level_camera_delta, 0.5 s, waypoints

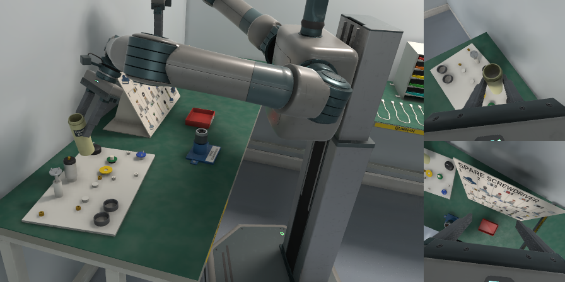R -171 375 1420, 0 100 0, -7 0 100, 128. L -344 547 988, -40 86 -32, -76 -11 64, 46. Camera 701, 4 49 87, 100 -8 0

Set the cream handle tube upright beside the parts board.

R500500500500500500500 L486543536470506511492
